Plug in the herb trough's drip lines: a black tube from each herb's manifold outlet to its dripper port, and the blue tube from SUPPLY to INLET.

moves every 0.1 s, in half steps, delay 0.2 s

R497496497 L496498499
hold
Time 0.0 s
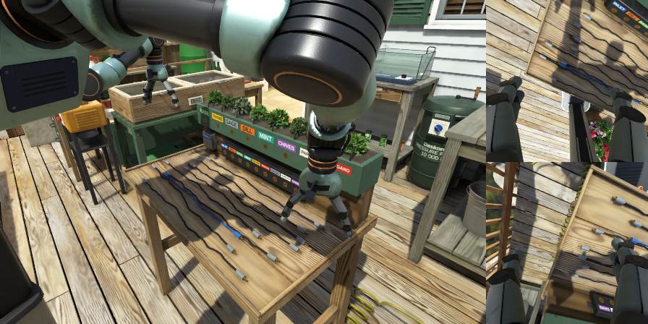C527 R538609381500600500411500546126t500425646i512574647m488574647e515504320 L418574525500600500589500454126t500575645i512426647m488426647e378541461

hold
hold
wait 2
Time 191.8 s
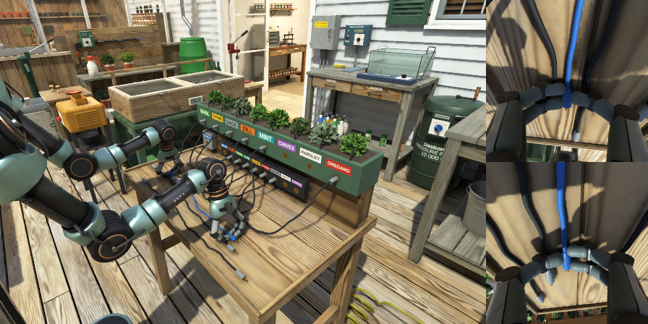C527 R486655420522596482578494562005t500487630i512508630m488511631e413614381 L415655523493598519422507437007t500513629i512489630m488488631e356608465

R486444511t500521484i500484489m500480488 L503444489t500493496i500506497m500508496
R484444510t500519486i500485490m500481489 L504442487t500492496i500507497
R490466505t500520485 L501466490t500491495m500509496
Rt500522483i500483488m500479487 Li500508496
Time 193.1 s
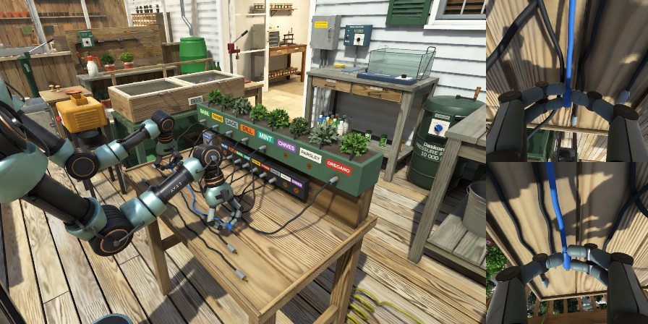C527 R484645422522596482578494562005t500487630i512508631m488511632e412613384 L416645521492598519422506437006t500513630i512491631m488489631e358607464

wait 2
Lt500484489i500514492m500515491
hold
Lt500483488i500514491m500516490
hold
Lt500482487i500515490m500517490
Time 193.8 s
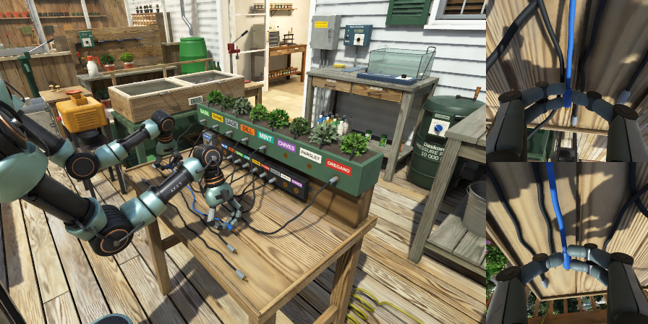C527 R484645422522596482578494562005t500487630i512508631m488511632e412613384 L416645521492598519422506437006t500513630i512491631m488489632e358607464

hold
hold
hold
hold
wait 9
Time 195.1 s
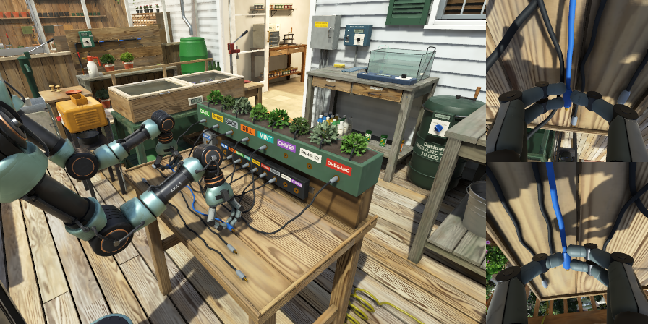C527 R484645422522596482578494562005t500487630i512508631m488511632e412613384 L416645521492598519422506437006t500513630i512491631m488489632e358607464

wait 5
R493488496 L488490490498500499500
R486478490502498499500 L476482482497500497500
R478462483507498496500 L461472470495500490500
R473450477512496493500 L450462464495502482500
R475440480518496489500 L449456462499502475500
R479436485521496485500 L454450465502502471500t500479484i500518488m500519487
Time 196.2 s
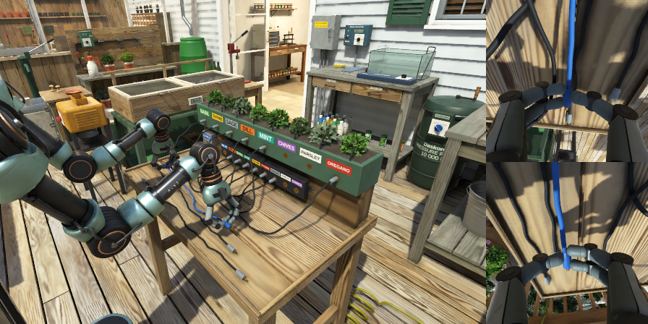C527 R482641420523596484578492563005t500487630i512508631m488511632e410614383 L412642518495598517423507437006t500513630i512491631m488489632e355610461

R487434494524496484500 L471440472507502471500t500477482i500519487m500521486
R494430500524496482500 L482428482510500467500t500475480i500521485m500523484
R496426501522496482500 L493418489512500468500t500476481i500520486m500522485
R494424500522496482500 L498412493512498468500t500479484i500518488m500520488
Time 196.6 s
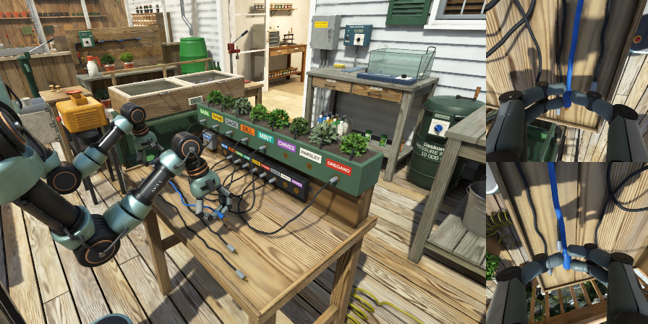C527 R478626418534594502573473562005t500487630i512508631m488511632e404616379 L403630511518596520425526439006t500513630i512491631m488489632e343617454

R494426500522498484500 L500412494511498470500t500481486i500516490m500518489
R496432501522500484500 L500418494509496471500
R496446501519500487500 L500434494507496477500
R496462501511500491500 L499456496503498484500
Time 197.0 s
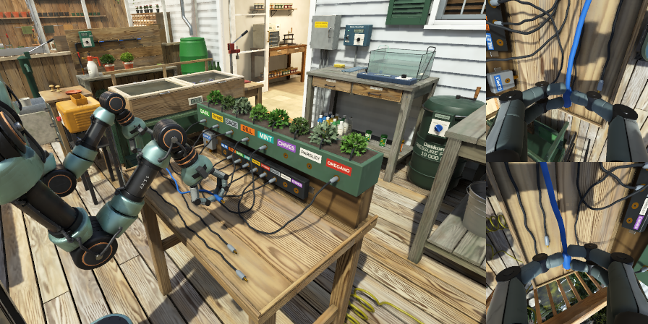C527 R477613418544589515568456559005t500487630i512508631m488511632e404617378 L403615510536589527433545441006t500513631i512491632m488489632e341617454

R498480499505500497500 L501478498500500492500
hold
hold
hold
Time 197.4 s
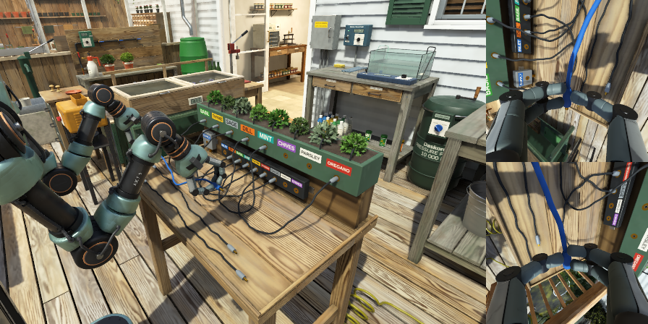C527 R477605419549584523565447554005t500487630i512508631m488511632e405616379 L404605509546583530440554441006t500513631i512491632m488489632e341617456

hold
hold
L496500499
hold
hold
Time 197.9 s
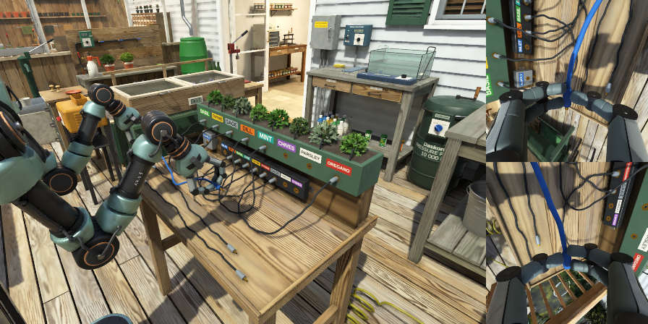C527 R477605419549584523565447554005t500487630i512508631m488511632e405616378 L404605509546583530440555441006t500513631i512491632m488489632e341617456

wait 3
B502505500
B507514500
B512526500
B518537500
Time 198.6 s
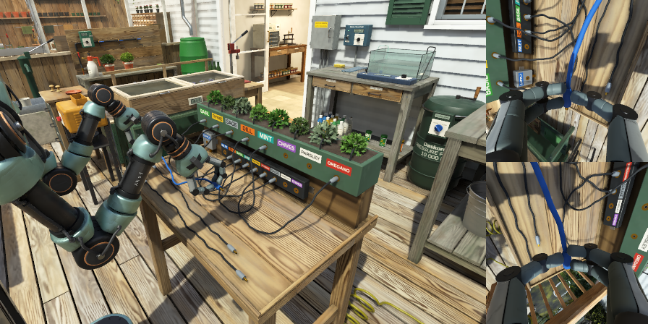C527 R477605419549584523565447554005t500487630i512508631m488511632e405616379 L404605509546583530440555442006t500513631i512491632m488489632e340617456

B522546500
B526553500
B527558501
R497498495 B529562501
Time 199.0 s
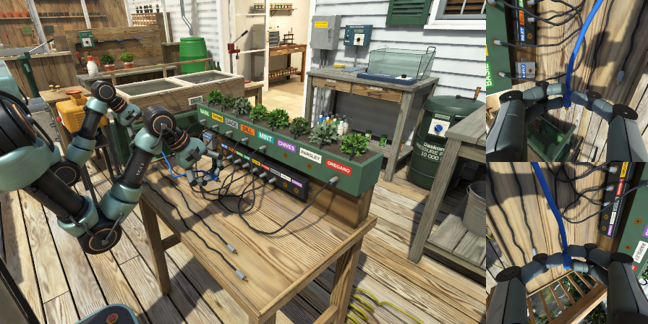C527 R473605434549584523565447554005t500487630i512508631m488511632e401616394 L400605524546583530440555442006t500513631i512491632m488489632e337617472

B530563500
B529561500
B528558500
B525553500
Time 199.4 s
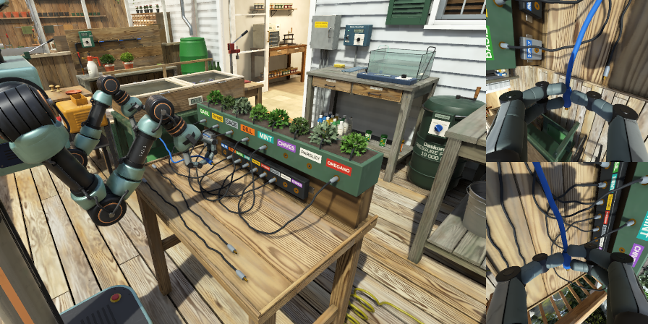C527 R466605464549584523565447554005t500487630i512508631m488511632e393616427 L393605554546583530440555441006t500513631i512491632m488489632e329617504

B522545500
B517537500
B512525501
B507514500
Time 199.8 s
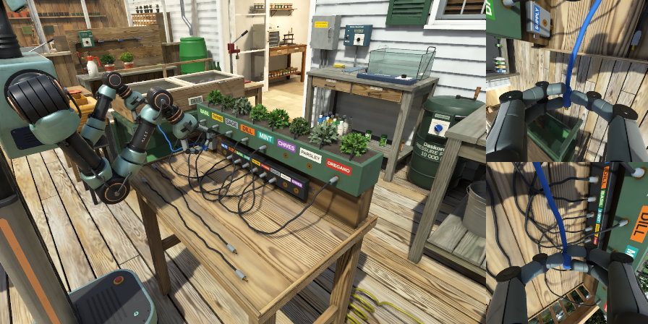C527 R461605485549584523565447554005t500487630i512508631m488511632e389616444 L388605575546583530440554441006t500513631i512491632m488489632e325617522

hold
hold
hold
hold
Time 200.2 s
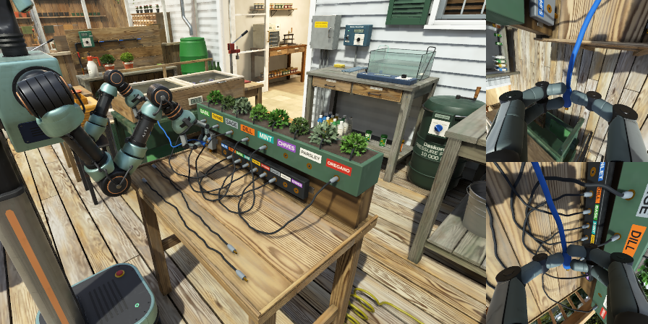C527 R459605493549584523565447554005t500487630i512508631m488511632e387617452 L386605583546583530440554441006t500513631i512491632m488489632e323617529

hold
hold
hold
hold
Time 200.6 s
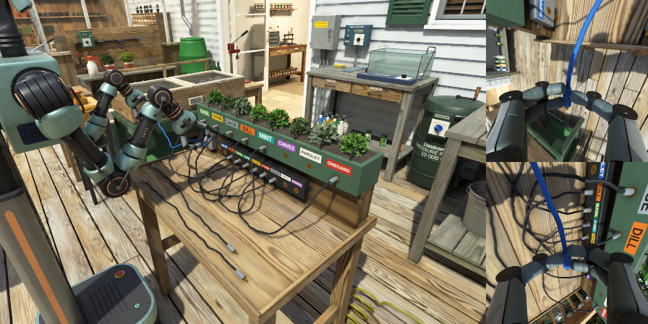C527 R459605492549584523565447554005t500487630i512508631m488511632e387616451 L386605582546583530440554441006t500513631i512491632m488489632e323617529

hold
hold
R499498504498494499500 L504498499502506501500
R499498510496488499500 L511498497502514501500
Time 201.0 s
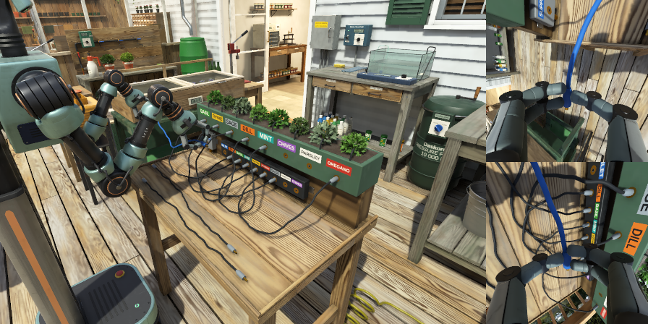C527 R459605492549584523565447554005t500487630i512508631m488511632e387616452 L386605582546583530440555441006t500513631i512491632m488489632e323617529

R500498521492478498500 L523498494504524501500
R500498527492470498500 L530500492506532502500
R501498532490466497500 L534498491506538500500
R503498532490464497500 L536498492508540500500
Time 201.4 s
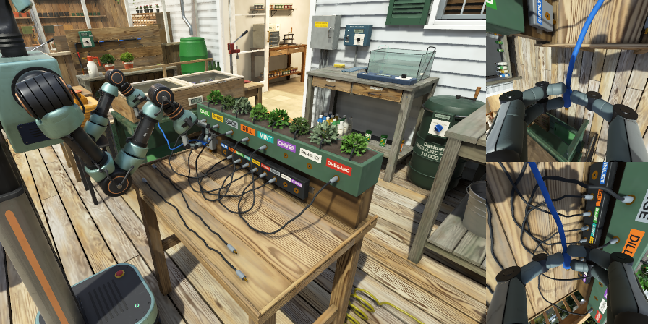C527 R459605494548584525560448561005t500487630i512508631m488511632e388616453 L389605582548583527435555448006t500513631i512491632m488489632e323617531

R502496534490464497500 L535498494508540500500
R500498534490464497500 L536498492506540500500
R500498534491464495500 L536496492506540502500
R500498534491462495500 L536496492508540502500
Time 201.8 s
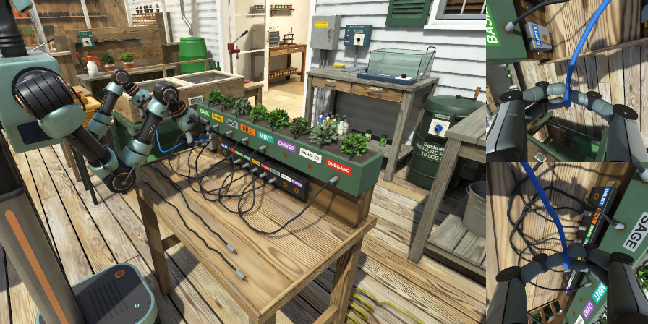C527 R460605502542585531539453579005t500487630i512508631m488511632e392614456 L397605580554582517422557473006t500513631i512491632m488489632e326615536

R503498532491464495500 L536498492508538500500
R503498532489464495500 L536498492508538500500
R500496534489464495500 L536498492506538500500
R500496534491464495500 L536496492506540502500
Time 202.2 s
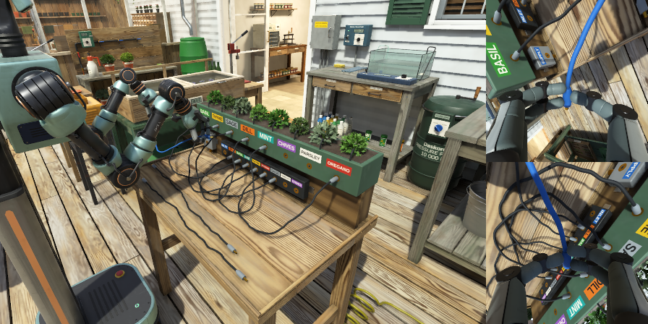C527 R460605509537586534519457588005t500487630i512508631m488511632e394612459 L404605579556583506417556496006t500513631i512491632m488489632e329613539

R500498534491466495500 L535498494508540502500
R501500532489466495500 L536498492508538500500
R500498534489464495500 L536498492506538500500
R502496534489464495500 L536496492506538500500
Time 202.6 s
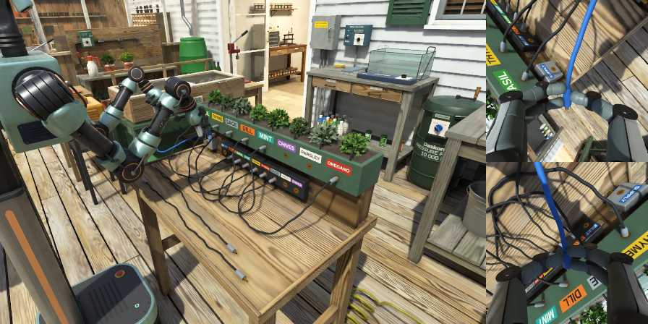C527 R461605517530588537491464593005t500487630i512508631m488511632e397609464 L413605577555584494420554525006t500513631i512491632m488489632e336608543

R502496534491464495500 L536496492508538502500
R501498532491464495500 L538498493508538502500
R501498532491464495500 L538498493508540500500
R501498532489466495500 L536500492508538500500
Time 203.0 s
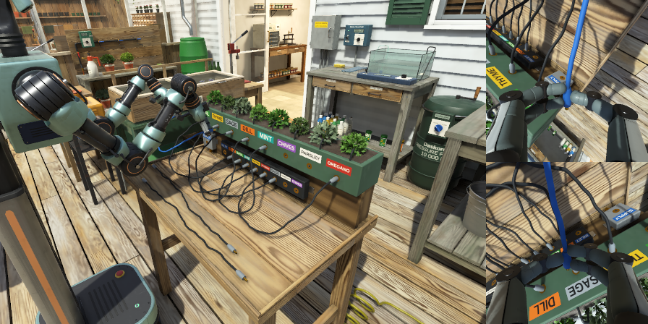C527 R461605524524590537466472590005t500487630i512508631m488511632e400605469 L420605576551585483429552548006t500513631i512491632m488489632e343603546

R502504530489468497500 L527512493506530500500
R500514527486470498500 L521530494504522501500
R501534517487480502500 L509552497502512501500
R500554508486490504500 L503568497
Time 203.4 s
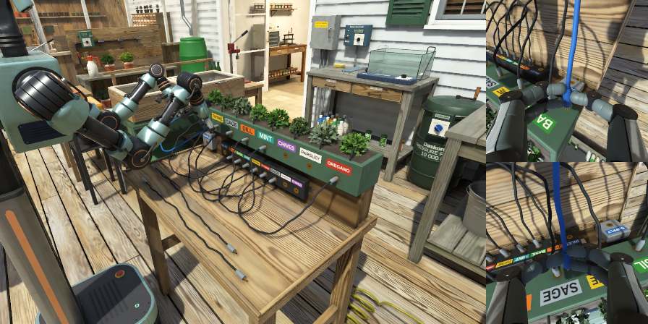C527 R462605530519592535447480582005t500487630i512508631m488511632e402602472 L427606575545586476442549565006t500513631i512491632m488489632e348599547

R499568502492496506500 L499580498
R498572499 L499580498
R498576499 L502576499
R501572504502500501500 L510570495
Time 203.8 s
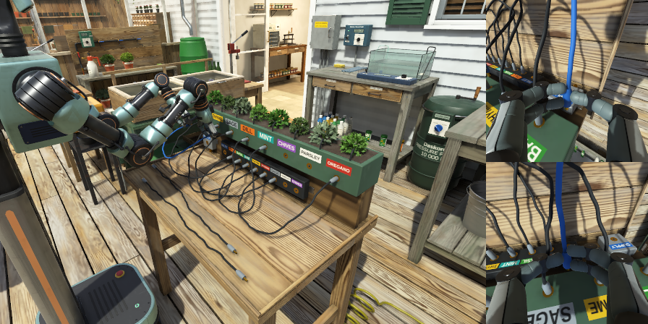C527 R462615533513595528439485578005t500487630i512508631m488511632e402601473 L428619574544586474446548569006t500513631i512491632m488489632e345602545

R504568516 L529556488
R510562528 L547546483
R512556535 L558536482t500479485i500517489m500519488
R516546536499500498500 L555530485t500477482i500519487m500521486
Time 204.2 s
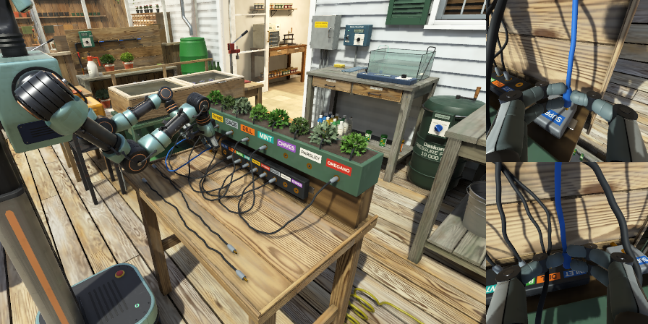C527 R462630534512595529439484578005t500487630i512508631m488511632e399605469 L431634573544586474446548569006t500513631i512491632m488489632e344604542

R512534529497500497500 L540522491t500476479i500521485m500523484
R509520517497500497500 L523514499t500475478i500522484m500524483
R504508507 L508508500t500476479i500521485m500523484
Lt500478483i500518488m500520487
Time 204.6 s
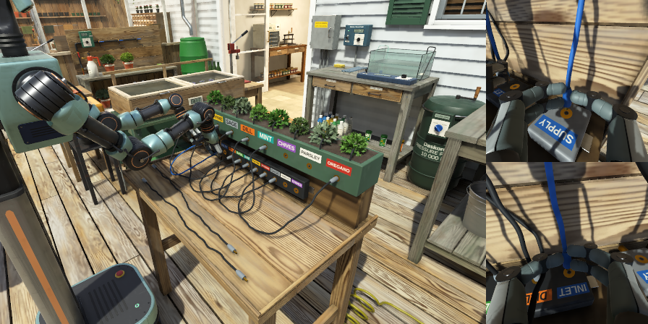C527 R466642542513595527439486578005t500487630i512508631m488511632e401602472 L443642571544586474445548569006t500513631i512491632m488489632e351598542

R498498499500500500500 Lt500480485i500517489m500519488
hold
hold
hold
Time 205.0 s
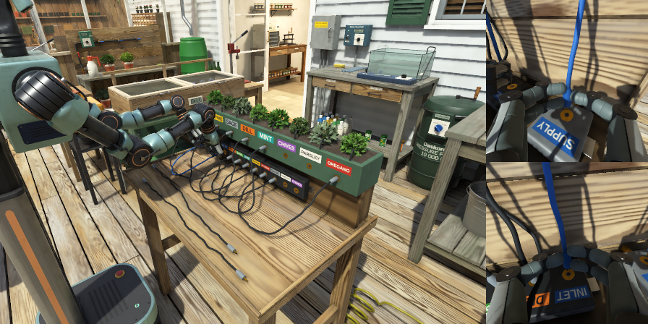C527 R466642542514595526439487578005t500487630i512508631m488511632e402602472 L443642571544586474446548569006t500513631i512491632m488489632e351598542

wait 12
R507498506496500499500 L505496504
R513498512 L512494510499500502500
R516496515496500499500 L514496515
R515498513 L513498512
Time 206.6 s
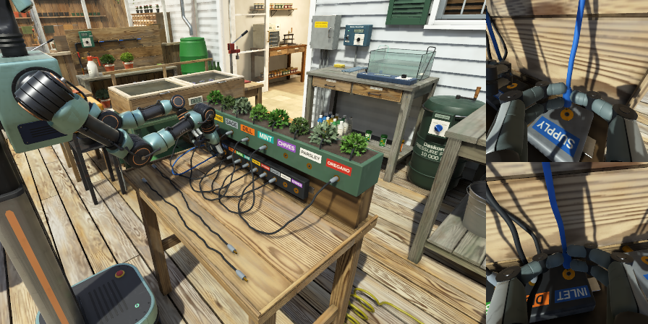C527 R467642543515596525439489579005t500487630i512508631m488511632e402601473 L444642571544586474445548569006t500513631i512491632m488489632e351597543

R516496511 L512498510
R514496510 L512496508
Lt500478483i500518487m500520487
R510496507 Lt500476480i500520485m500522485
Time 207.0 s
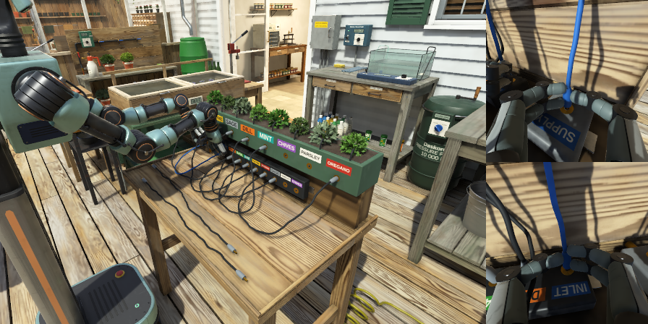C527 R469642545515596524439490579005t500487630i512508632m488511632e405598475 L446642574543587474445548568006t500513631i512491632m488489632e354593546

L507498504t500474478i500522484m500524484
L505498504
hold
Lt500474477i500522483
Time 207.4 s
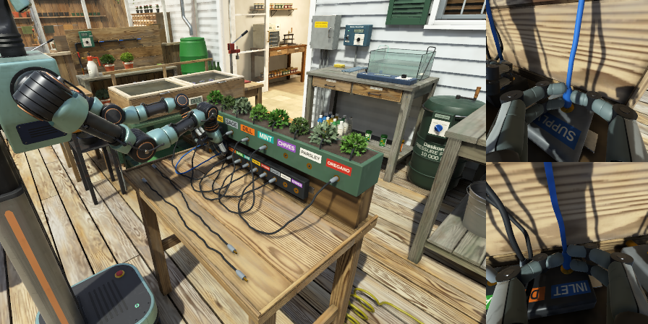C527 R470642545515596524440490579005t500487630i512508632m488511632e406597475 L447642574543587474445548568006t500513631i512491632m488489632e355592547

hold
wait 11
R503498503500500500500m500477485
R500500500t500522483i500484487m500480487
R498500499t500509492i500496494m500492494
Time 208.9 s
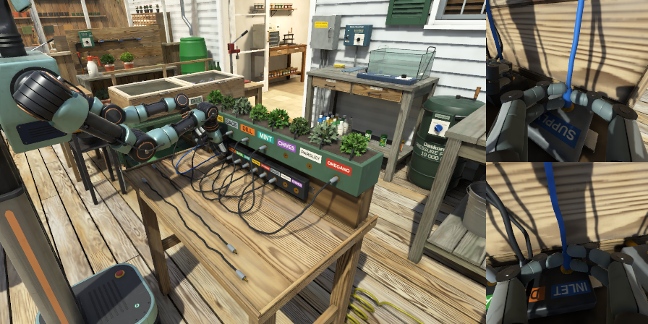C527 R470642545515596524440490579005t500487630i512508632m488511632e406597475 L447642574543587474445548568005t500513631i512492633m488489632e355592547

R498500499498498501500t500497498i500507498m500504498
Rt500493500i500511499m500508499
R498498499t500492500i500511500m500508499
Ri500507501m500506501
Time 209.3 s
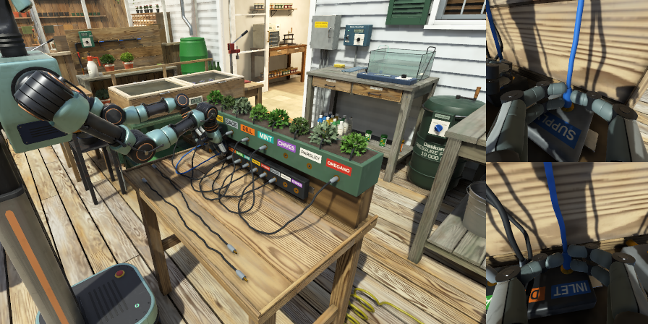C527 R470642545516596525440490579007t500487629i512510630m488512631e405598475 L447642574543587474445548568005t500513631i512492633m488489632e355592547

Ri500502500m500502500
hold
Ri500499500
Rt500499501
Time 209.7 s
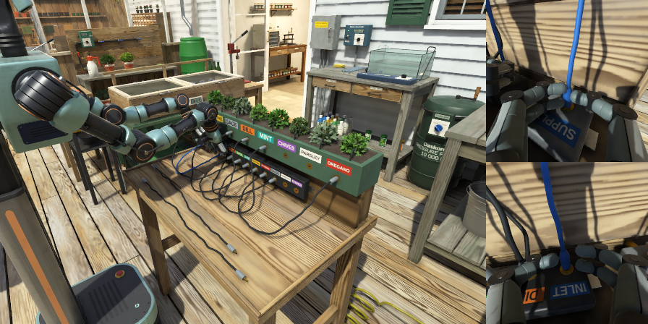C527 R470642546516596524440490579022t500480629i512519630m488519630e405598475 L448642575543586474445548568005t500513631i512492633m488489632e355592547

hold
hold
hold
hold
Rt500500501
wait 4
R501502498498494499500
R499504498499488498500
hold
R501500498500494500500t500500499 Lt500475480i500520485m500523485
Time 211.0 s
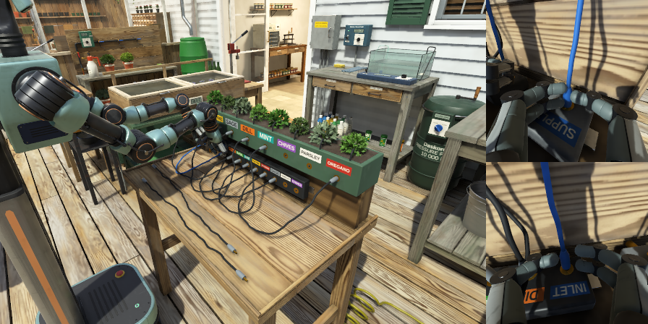C527 R470643545516596524439490579021t500480630i512518630m488519630e405598475 L448642575543586474445548568005t500513631i512492633m488489632e355592547

hold
R501500496 Lt500478483i500518487m500520487
Lt500476481i500520486m500522486
Lt500474478i500521484m500524484
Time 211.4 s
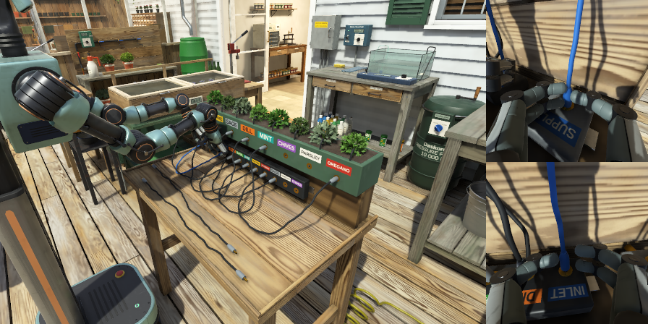C527 R469643545516596525435491576021t500481629i512518630m488519630e404598475 L448642575543586474445548568005t500513631i512492633m488489632e355592547

Rt500504500i500496500m500495500 Lt500475480i500520485m500523485
Lt500478483i500518487m500520487
Ri500495500 Lt500479484i500517488m500519488
Rt500498500i500495500m500495500
Ri500495500m500495500 Lt500478483i500518487m500520487
Ri500495500 Lt500476481i500520486m500522486
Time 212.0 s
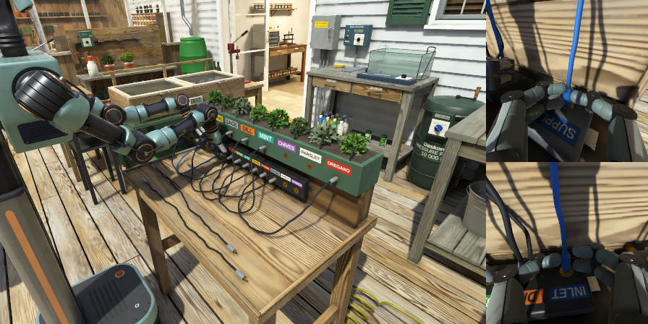C527 R470643545516596525435491576013t500484629i512515630m488515630e404598475 L448642575543586474445548568005t500513632i512492633m488489632e355592547

Rt500498501i500495500m500495500 Lt500478483i500518487m500520487
Rt500499501i500495500m500495500 Lt500479484i500517488m500519488
Ri500495500m500500501
Ri500495500m500501500
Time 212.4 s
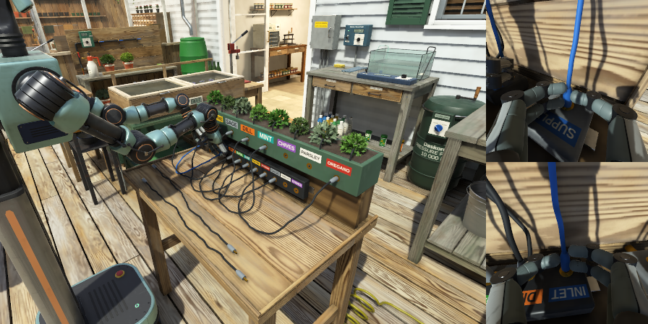C527 R470643545516596525435491576010t500482629i512509630m488510630e404598475 L448642575543586474445548568005t500513632i512492633m488489632e355592547

Ri500495500
Rt500506498i500498498m500496498
Rt500507498i500498498m500495498
Rt500507497i500497497m500494498
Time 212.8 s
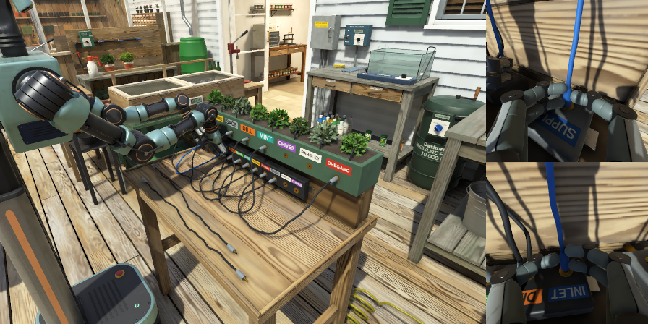C527 R469643545516596525435491576009t500482630i512505631m488510631e404598475 L448642575543586474445548568005t500513631i512492633m488489632e355592547

Rt500507498
Rt500507497i500495497m500494497
Rm500493497
Rt500508496i500494497
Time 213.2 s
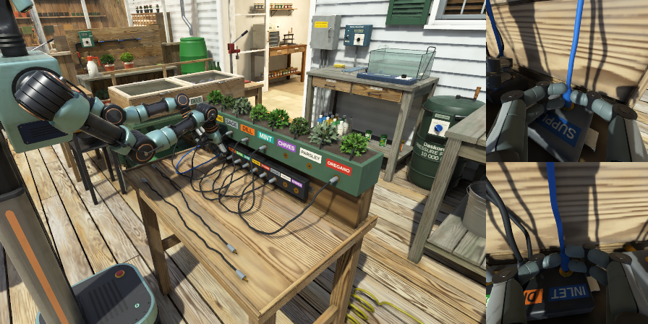C527 R469643545516596525435491575006t500484629i512506631m488509631e404598475 L448642575543586474445548568005t500513631i512492633m488489632e355592547

hold
Rt500509495i500493496m500491496
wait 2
Rt500511494i500492495m500490495
hold
R504500501 L501498498503498497500
R509498505t500512493i500491494m500489494 L504500499506494493500
R516498511 L509500505507494492500
R521498515 L516500509t500478483i500518487m500520487
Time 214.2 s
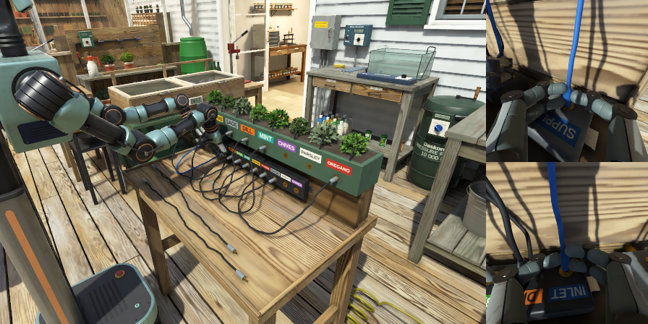C527 R470643545516596525435491575006t500484630i512505631m488509631e405598475 L448642575545586476445548568005t500513632i512492633m488490632e354593546

R526498518500500500500t500514492i500489493m500488493 L519500514t500476481i500520486m500522486
R531498522 L522498517t500474478i500521484m500523484
L521498515t500473477i500522483m500524483
R523498513t500515491i500487492m500487493 L514498508
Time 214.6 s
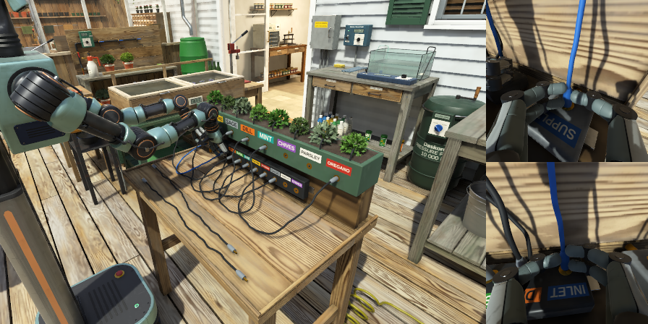C527 R471643546515596524435492576006t500484630i512506631m488509631e408594476 L448642575547586478445548568005t500513631i512492633m488489632e354592547

R511500505 L508500502
R501500496t500516490i500486491m500486492 L501500498
R496500493 L497500495
Rt500517489m500485492 L497500495
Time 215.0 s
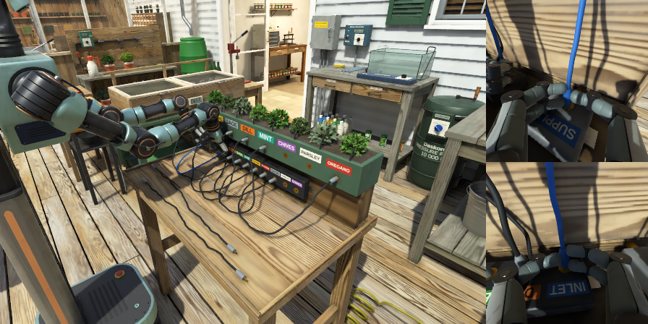C527 R471643547516596524435492576006t500484630i512507631m488509631e408595476 L448642575547585478445548568005t500513631i512492633m488489632e354593546

R497502495
Rt500518488i500485490m500484491
hold
R499502498t500517489i500487491m500486492
R500500500t500509494i500496495m500495496
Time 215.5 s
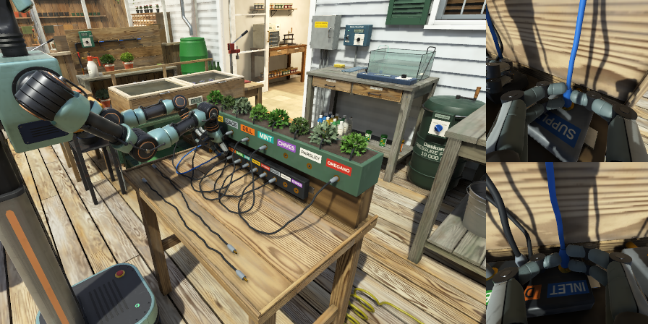C527 R471643547516596525435492576006t500484630i512507632m488509631e406597476 L448642575548585479445548568005t500513632i512492633m488489632e353595544

Rt500500499i500508498m500506499
R500500500500500500500t500496500i500512499m500510500
Rt500495501i500512500m500511500
Rt500495501m500507501
